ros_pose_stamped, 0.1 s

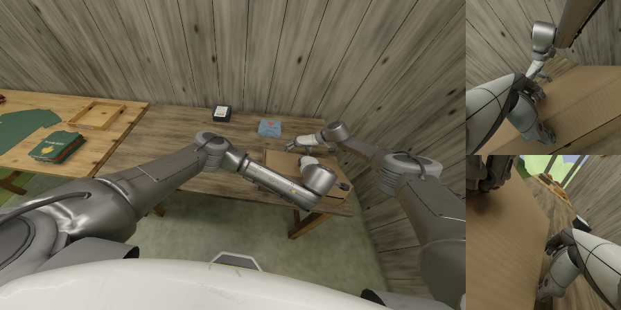R 715 -257 56, 0 5 -100, 18 98 5, 81, tips 11 3 133, 24 100 135, 7 100 135, -12 100 132. L 528 -254 146, 13 -10 -99, -99 7 -14, 76, tips 11 -3 134, 25 -95 135, 7 -95 135, -11 -95 131. Base. Head 9 52. Camera 131 8 735, 61 9 -79, 15 -99 0
right_pose: {position: {x: 0.7145, y: -0.2569, z: 0.0561}, orientation: {x: -0.091, y: -0.996, z: -0.025, w: 0.000}}
right_gripper: {position: 0.0805}
right_thumb: {thumb_x: 0.0108, thumb_y: 0.0031, thumb_z: 0.1334}
right_index: {index_x: 0.0243, index_y: 0.0998, index_z: 0.1351}
right_middle: {middle_x: 0.0066, middle_y: 0.0997, middle_z: 0.1349}
right_ring: {ring_x: -0.0117, ring_y: 0.1003, ring_z: 0.1315}
left_pose: {position: {x: 0.5283, y: -0.2538, z: 0.1463}, orientation: {x: -0.676, y: 0.732, z: -0.082, w: 0.015}}
left_gripper: {position: 0.0762}
left_thumb: {thumb_x: 0.0108, thumb_y: -0.0029, thumb_z: 0.1337}
left_index: {index_x: 0.0245, index_y: -0.0954, index_z: 0.1350}
left_middle: {middle_x: 0.0068, middle_y: -0.0950, middle_z: 0.1352}
left_ring: {ring_x: -0.0111, ring_y: -0.0955, ring_z: 0.1314}
base: {forward: 0.0000, left: 0.0000, turn_left: 0.000}
head: {pan: 0.150, tilt: 0.900}

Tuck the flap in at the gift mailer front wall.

right_pose: {position: {x: 0.7139, y: -0.2568, z: 0.0559}, orientation: {x: -0.091, y: -0.996, z: -0.025, w: 0.000}}
right_gripper: {position: 0.0810}
right_thumb: {thumb_x: 0.0106, thumb_y: 0.0029, thumb_z: 0.1333}
right_index: {index_x: 0.0254, index_y: 0.0999, index_z: 0.1361}
right_middle: {middle_x: 0.0065, middle_y: 0.0999, middle_z: 0.1349}
right_ring: {ring_x: -0.0117, ring_y: 0.1005, ring_z: 0.1315}
left_pose: {position: {x: 0.5325, y: -0.2534, z: 0.1433}, orientation: {x: -0.675, y: 0.732, z: -0.086, w: 0.022}}
left_gripper: {position: 0.0602}
left_thumb: {thumb_x: 0.0128, thumb_y: -0.0163, thumb_z: 0.1337}
left_index: {index_x: 0.0244, index_y: -0.0947, index_z: 0.1348}
left_middle: {middle_x: 0.0067, middle_y: -0.0948, middle_z: 0.1352}
left_ring: {ring_x: -0.0110, ring_y: -0.0952, ring_z: 0.1314}
base: {forward: 0.0001, left: 0.0001, turn_left: 0.000}
